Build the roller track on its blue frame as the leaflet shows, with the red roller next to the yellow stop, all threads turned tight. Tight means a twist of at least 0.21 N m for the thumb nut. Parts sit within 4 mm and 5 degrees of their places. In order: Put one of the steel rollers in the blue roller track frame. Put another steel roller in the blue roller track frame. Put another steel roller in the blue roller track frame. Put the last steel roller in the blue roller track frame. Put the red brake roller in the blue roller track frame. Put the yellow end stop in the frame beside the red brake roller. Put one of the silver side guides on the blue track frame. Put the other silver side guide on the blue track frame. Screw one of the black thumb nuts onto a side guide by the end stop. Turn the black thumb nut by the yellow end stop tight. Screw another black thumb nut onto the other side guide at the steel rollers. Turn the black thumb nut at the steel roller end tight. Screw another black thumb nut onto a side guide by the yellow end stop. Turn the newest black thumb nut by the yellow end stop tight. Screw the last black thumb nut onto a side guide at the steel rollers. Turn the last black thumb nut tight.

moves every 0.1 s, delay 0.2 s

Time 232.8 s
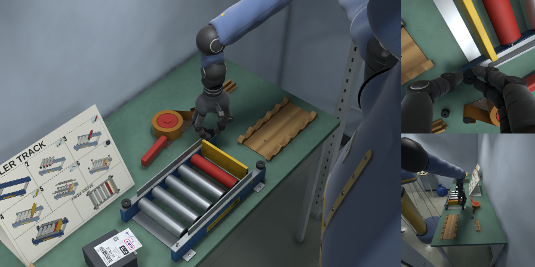C546 R510839588500600500402500483017t500479676i515518677m485521678e595701630

R500499499501549500500
R500499499500549500500e500500500
R500498500500544500500t500510496i500495498m500492497
R500498500501527500500t500502499i500499499m500498499
R501499500501511500500t500499500i500501500m500501500
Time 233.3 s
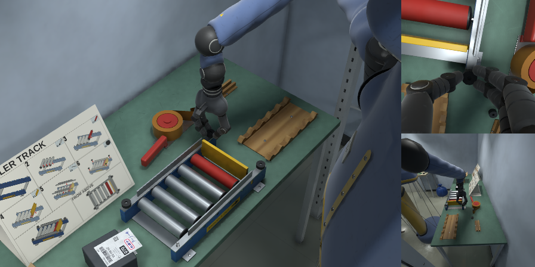C546 R509839587500600500425500566017t500479676i515518677m485521678e594701630

R501498500500503500500t500498500i500503500m500503500
Rt500497500i500504500m500504500
Rt500497500i500504500
R501499499
Ri500502500
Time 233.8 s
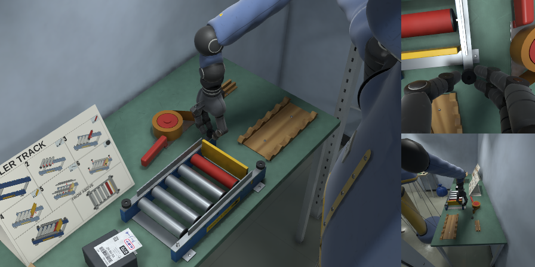C546 R509839588500600500437500578025t500475677i515521677m485524678e594702630

Ri500502501
R501498499500486500500
R502497499500466500500
R502497499500454500500i500501500
R501497500500451500500e500498500
R501497500500452500500
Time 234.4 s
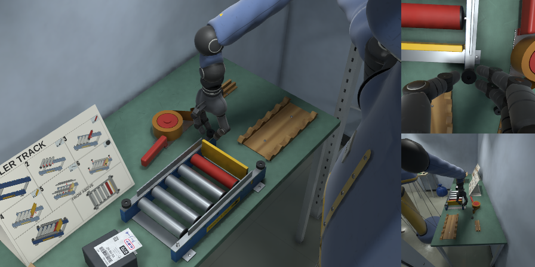C546 R509839588500600500421500561028t500474677i515524678m485525678e594702630

R500496500500451500500
R501497500500451500500e499496500
R501497500500451500500
R500496500500452500500
R500497499501452500500
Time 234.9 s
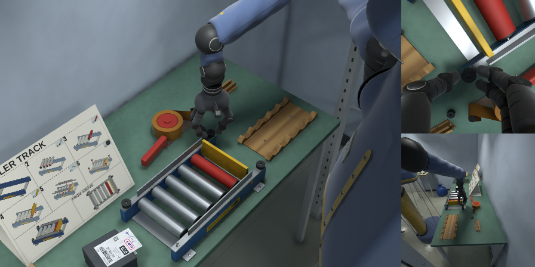C546 R509838588500600500403500476029t500474677i515525678m485525678e595700630

R499497499501451500500
R500497499500451500500e499497500
R500497499500451500500
R499498499500451500500
R500499499500452499500
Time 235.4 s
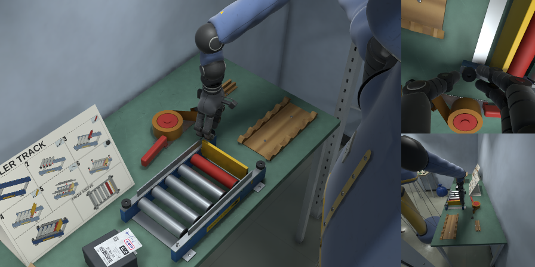C546 R509837589499600500458500409029t500474677i515525678m485525678e595699630

R500498499500452500500
R500498499500452500500e498497500
R500499498501452500500
R499498498501451500500
R500499498500451500500
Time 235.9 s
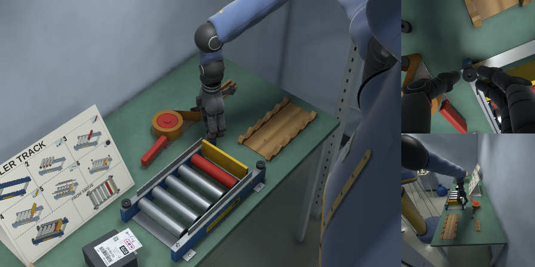C546 R509837589500600500545500411029t500474677i515525678m485525678e594698630

R500499498500452500500e498497500
R501500498500452500500
R500500498500451500500
R501500498500451500500
R501500497500451500500e498498500
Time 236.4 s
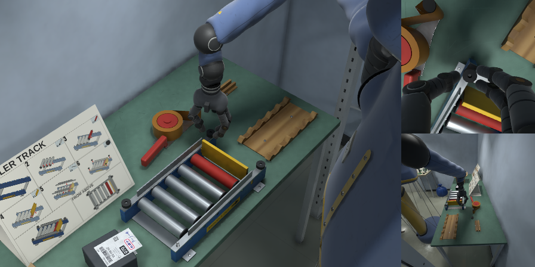C546 R508837588499600500598501479029t500474677i515525678m485525678e592697630

R501500497500452500500
R501500498500451500500
R502500498500452500500
R502500498500451500500e499498500
R501500498500452500500t500502500i500498500m500497500
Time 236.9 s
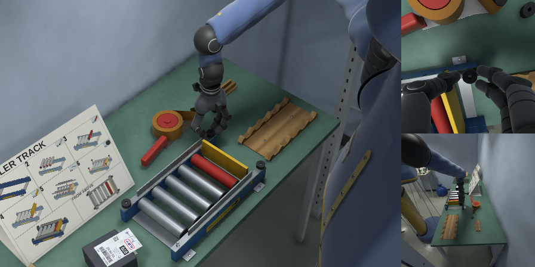C546 R508838588500600500577500564029t500474677i515525678m485525678e591697630

R501499499500466500500t500505500i500496500m500494500
R502499499500484500500i500496500
Rt500502500i500496500m500494500
Rt500499499i500496500m500500499
Ri500496500m500500499
